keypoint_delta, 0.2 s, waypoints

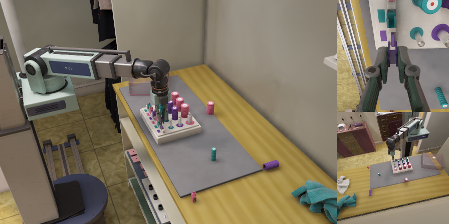R -56 864 1213, 0 100 0, 93 0 37, 13. Base. Camera 1854, -2 57 82, 100 3 0

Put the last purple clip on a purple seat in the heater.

R500513500504500502496500498 B500500500
